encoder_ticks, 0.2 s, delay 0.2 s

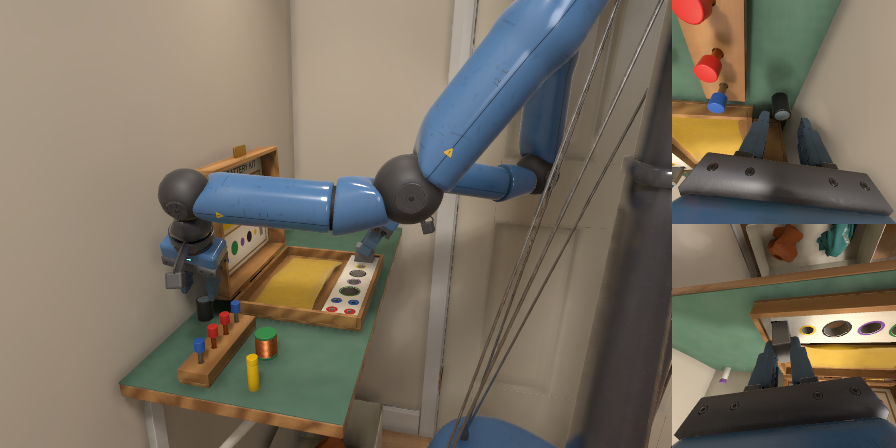R joints -40 -10 111 -24 -82 31, 416 -52 62, 50 -11 -86, -9 98 -18, 21. L joints 16 27 67 25 -85 -98, 638 273 73, 26 -37 -89, 96 17 20, 41. Torso joints 706. Base. Camera 174 861 430, 31 -90 -31, -94 -33 1
1592,1936,3316,1771,1110,2404,21,2226,2361,2808,2337,1076,932,41,706,0,0,2048

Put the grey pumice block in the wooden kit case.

1616,1931,3315,1812,1127,2392,0,2226,2361,2808,2338,1076,932,41,706,0,0,2048
